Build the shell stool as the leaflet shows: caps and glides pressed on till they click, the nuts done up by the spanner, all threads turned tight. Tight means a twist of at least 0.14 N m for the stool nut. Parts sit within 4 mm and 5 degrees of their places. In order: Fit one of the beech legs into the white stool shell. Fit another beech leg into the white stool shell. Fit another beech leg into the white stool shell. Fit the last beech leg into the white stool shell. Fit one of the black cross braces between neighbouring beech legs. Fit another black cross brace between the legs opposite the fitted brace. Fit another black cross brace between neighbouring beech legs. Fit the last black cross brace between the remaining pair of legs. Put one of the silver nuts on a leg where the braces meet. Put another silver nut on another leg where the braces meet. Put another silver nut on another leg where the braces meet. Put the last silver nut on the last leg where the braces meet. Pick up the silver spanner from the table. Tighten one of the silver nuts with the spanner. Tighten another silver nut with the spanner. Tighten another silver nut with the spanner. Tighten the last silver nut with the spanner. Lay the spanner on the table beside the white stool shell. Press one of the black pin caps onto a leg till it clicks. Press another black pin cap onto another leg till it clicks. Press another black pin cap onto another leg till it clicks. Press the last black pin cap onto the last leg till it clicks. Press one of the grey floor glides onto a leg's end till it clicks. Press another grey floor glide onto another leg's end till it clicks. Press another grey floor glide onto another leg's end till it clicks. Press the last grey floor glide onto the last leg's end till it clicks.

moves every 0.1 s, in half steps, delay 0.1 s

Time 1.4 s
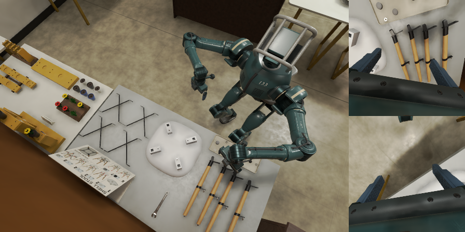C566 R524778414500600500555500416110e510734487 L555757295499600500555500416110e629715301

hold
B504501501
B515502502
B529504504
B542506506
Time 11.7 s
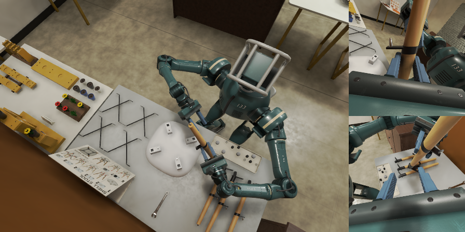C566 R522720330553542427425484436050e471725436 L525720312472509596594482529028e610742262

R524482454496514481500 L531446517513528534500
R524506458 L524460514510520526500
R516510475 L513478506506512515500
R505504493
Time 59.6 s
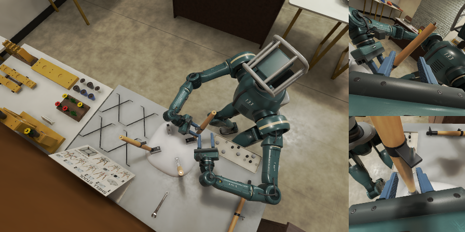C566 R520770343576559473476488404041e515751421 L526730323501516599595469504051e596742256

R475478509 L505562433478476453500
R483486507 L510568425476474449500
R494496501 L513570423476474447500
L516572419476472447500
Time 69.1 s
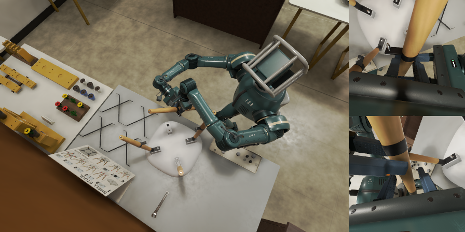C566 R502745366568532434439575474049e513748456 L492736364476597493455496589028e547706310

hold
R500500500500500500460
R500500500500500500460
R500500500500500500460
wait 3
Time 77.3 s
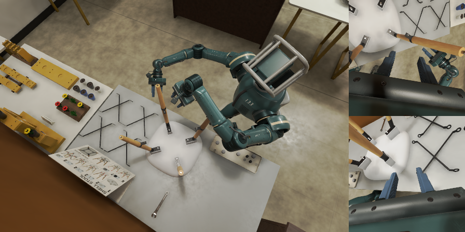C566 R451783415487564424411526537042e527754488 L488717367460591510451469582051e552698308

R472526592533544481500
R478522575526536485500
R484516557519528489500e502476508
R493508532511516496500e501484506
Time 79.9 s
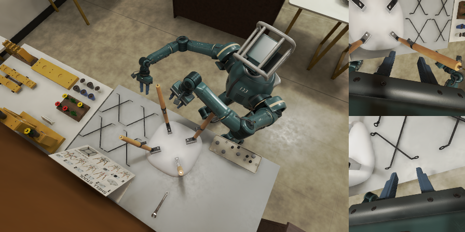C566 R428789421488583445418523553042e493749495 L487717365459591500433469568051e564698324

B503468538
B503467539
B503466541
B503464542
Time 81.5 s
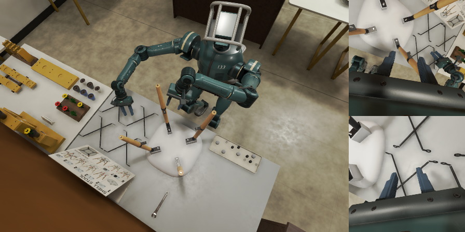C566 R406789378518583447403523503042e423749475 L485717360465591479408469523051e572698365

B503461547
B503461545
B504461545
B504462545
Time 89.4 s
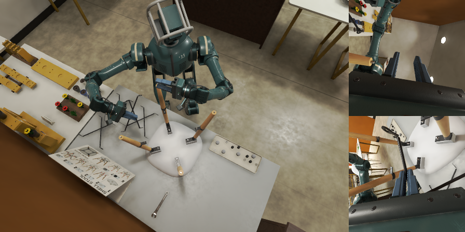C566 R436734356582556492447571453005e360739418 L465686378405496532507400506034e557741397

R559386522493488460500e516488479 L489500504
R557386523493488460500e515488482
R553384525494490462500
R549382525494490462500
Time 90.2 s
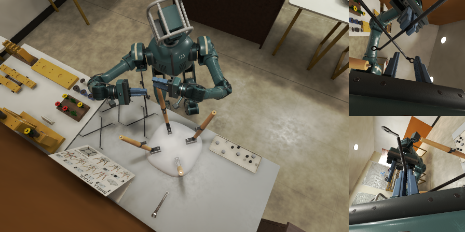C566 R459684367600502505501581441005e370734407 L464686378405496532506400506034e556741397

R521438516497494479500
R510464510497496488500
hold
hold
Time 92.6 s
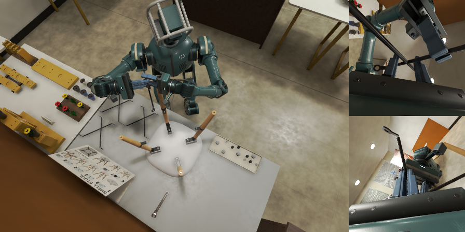C566 R461676369599492508511579440005e373734405 L452683382405496531507400507034e549737395

hold
hold
hold
hold
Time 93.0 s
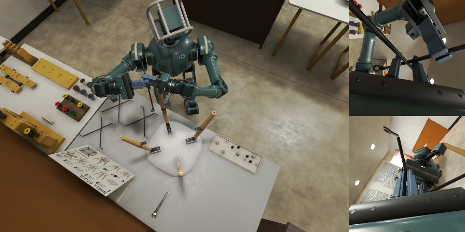C566 R461676369599492507511579440005e373734405 L452683382405495530507400507025e550737395

L500500500
hold
hold
R500500500500500500528
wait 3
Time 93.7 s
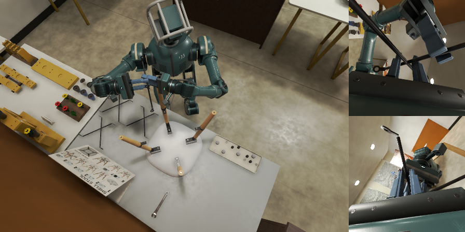C566 R461676369599492507511579440023e373734405 L452684382405496531507400506025e549737395

hold
hold
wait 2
R478502499
R456504495 L501504497499500498500
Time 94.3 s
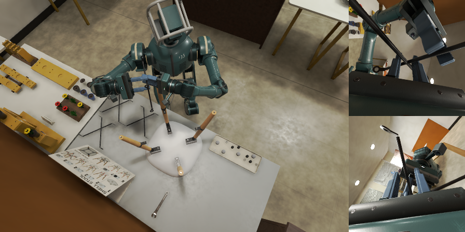C566 R461676369599492507511579440033e372734405 L452683382405496531507400506024e549737395

R447506496 L502524483492494493500
R452506497 L506548466485488486500
R471502498 L508572449478484478500
L510588437472480472500
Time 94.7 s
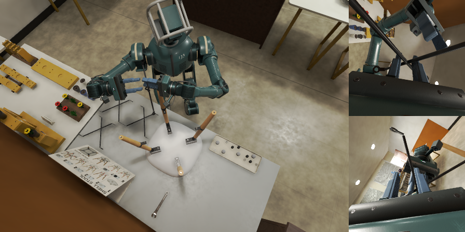C566 R450677368599492507511579440033e369736408 L452691377403505525499401515024e553737396

L513598430469480470500
L516602428467480466500
L519602429467480466500
L521602428466480464500
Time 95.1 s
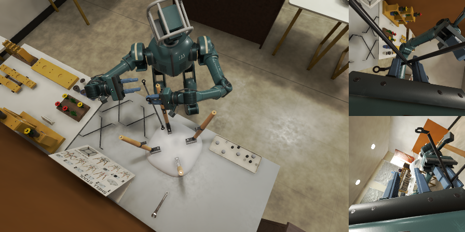C566 R450677368599492507511579440033e369736408 L455713361405532505472411535024e557736397

L519600425466480464500
L517596421466480464500
L515594418465482463500
L515590418465482463500
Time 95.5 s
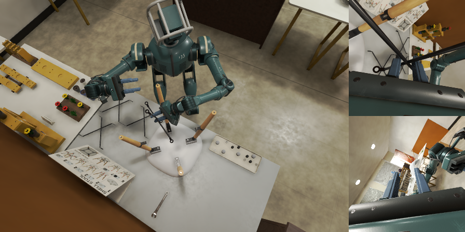C566 R450677368599492507511579440033e369736408 L459735344418554480444433550024e557735397

L519588417463482464500
L522586418463482464500
L526586416464482461500
L528582417464480461500
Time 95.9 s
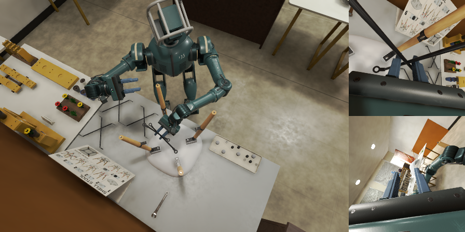C566 R450677368599492507511579440033e369736408 L463754325440565454423467555024e552735396

L525580428467484466500
L518576443473488474500
L510568469485492486500
L502556492
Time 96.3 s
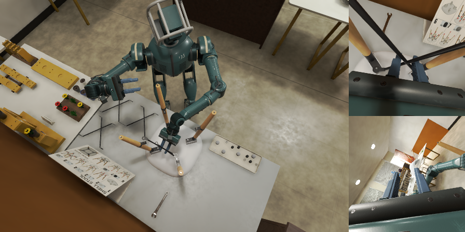C566 R450677368599492507511579440033e369736408 L468772311462564434413499549024e547739395

L498532501
hold
L498498501500500500500
hold
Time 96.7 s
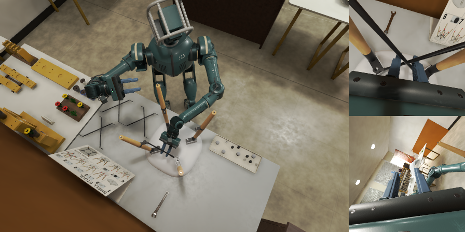C566 R450677368599492507511579440033e369736408 L468778310462564433413500549024e546741395

hold
hold
L498496497498500501500
L496494493497502502500
hold
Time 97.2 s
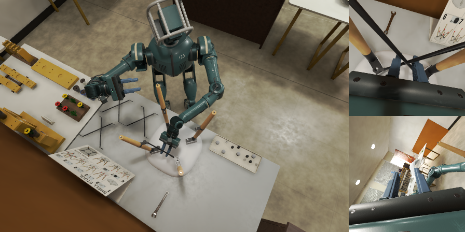C566 R450677368599492507511579440033e369736408 L468777310462563432413500549024e546741395

hold
hold
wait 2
L500504500
L500508500
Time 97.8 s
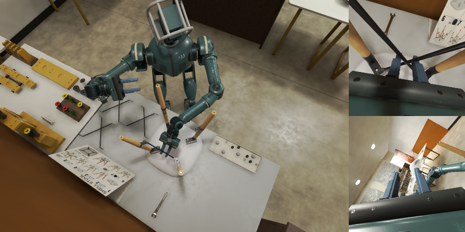C566 R450677368599492507511579440033e369736408 L468777309461563432413500549024e546741395

L500510500
L500510500
L500512500
L500512500
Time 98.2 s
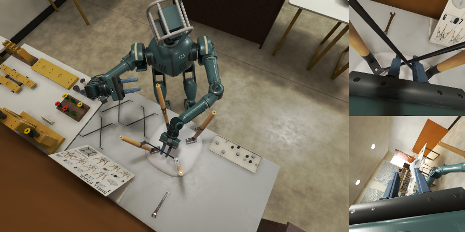C566 R450677368599492507511579440033e369736408 L468779309461563432413500549024e546742395

L500510500
L500510500
L500510500
L500510500499500498500
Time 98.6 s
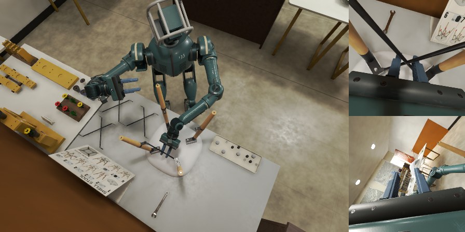C566 R450677368599492507511579440033e369736408 L468782309461563432413500549024e546744395

hold
L500500500500500500500
hold
hold
hold
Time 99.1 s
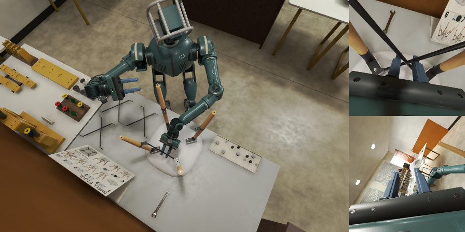C566 R450677368599492507511579440033e369736408 L468782309461562432413500549024e546744395

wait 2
L500500500500500500510
L501500502502500499500
hold
L500500500
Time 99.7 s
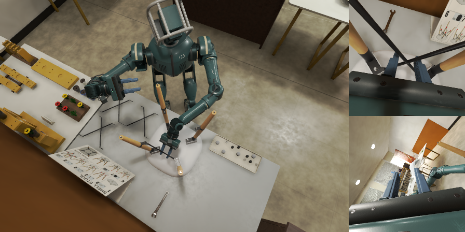C566 R450677368599492507511579440033e369736408 L468782309462563432413500549034e546743395

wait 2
R485526495505504509500 L508488514
R468554488510508517500 L515476526
R453578486515512526500 L517470529
R442598483518514531500 L514474529
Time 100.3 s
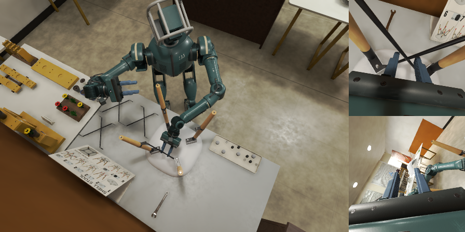C566 R445685366600500503501583444033e364737413 L470779313462563432413500549034e551741396

R434606482522516534500 L510484517
R433608483522516534500
R432608486522516534500
R430606487522518534500
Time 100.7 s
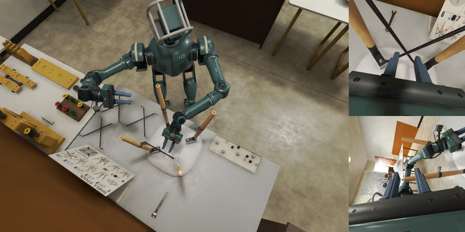C566 R431708363596525493474588460033e356740424 L472776316462563432413500549034e554740396

R427604489520518535500
R426604492520518535500
R424604493522518534500
R424604495522518534500
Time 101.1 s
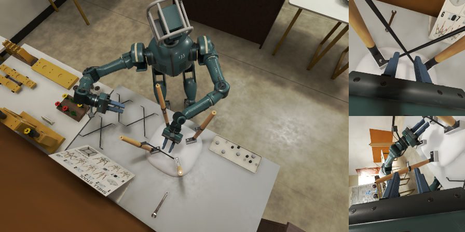C566 R415731361585551486448583479033e352741432 L472776316462563432413500549034e554740396

R422600496521518532500
R418600498519518533500
R418600501519518533500
R419598503521518532500
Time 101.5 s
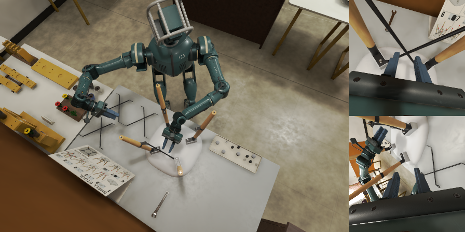C566 R397754360568572485427569500033e350742438 L472776316462563432413500549034e554740396

R417596504522520534500
R413596506520520535500
R413594509519518533500
R412594511519518533500
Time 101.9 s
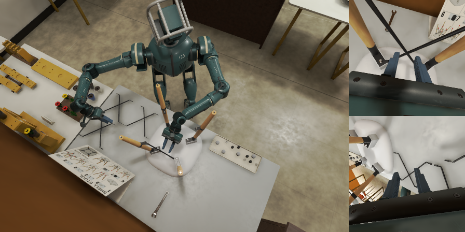C566 R378775362546588490414547521033e349743441 L472776316462563432413500549034e554740396

R413592513520520535500
R412588516520520535500
R415584517517520534500
R419576516516518532500e500502493
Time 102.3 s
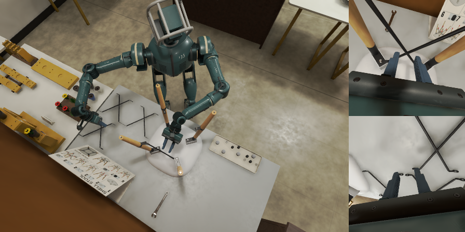C566 R359795365521598499410520539033e349745441 L472776316462563432413500549034e554740396

R435562515513514527500
R452544509509512520500
R474524508
R492506502
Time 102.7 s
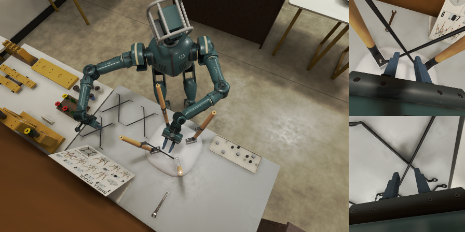C566 R346808368504600507413500549033e350746439 L472776316462563432413500549034e554740396

hold
hold
hold
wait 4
R503508501
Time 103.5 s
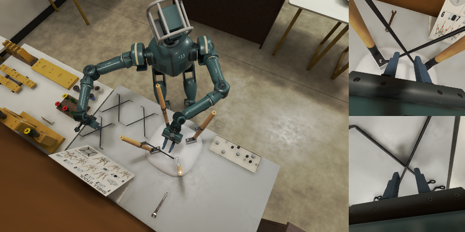C566 R345808368504600506413500549033e350746439 L472776316462563432413500549034e554740396

R504520502
R502530503
R504536502498502501500
R505540504
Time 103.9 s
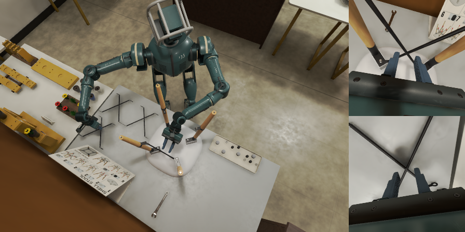C566 R346814369504600506413500550033e350747439 L472776316462563432413500549034e554740396

R503538505
R501530502
R502518499
R500508500
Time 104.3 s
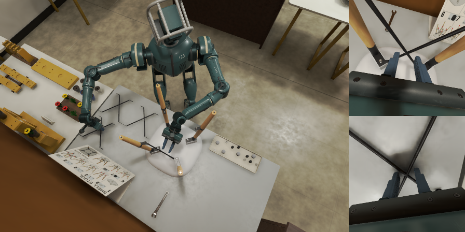C566 R347820369504600506413500550033e350748439 L472776316462563432413500549034e554740396

R500502500
hold
R502500499500500500466
hold
